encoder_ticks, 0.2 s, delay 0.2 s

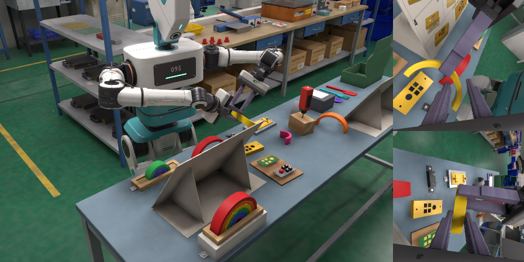R joints 100 24 -101 99 -42 36 52, 406 140 198, -14 82 -56, 9 57 81, 25. L joints 83 66 -67 117 121 -82 15, 362 157 194, -11 -57 -82, -59 -62 51, 35. Torso joints 307. Base. Camera 1403 -676 865, -74 46 -50, 53 85 0
3190,2322,902,3170,1569,2458,2635,25,2988,2796,1289,3381,3424,1113,2218,35,307,0,0,2048

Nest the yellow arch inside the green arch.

3193,2323,900,3170,1571,2459,2644,19,2997,2802,1297,3375,3432,1099,2217,35,307,0,0,2048
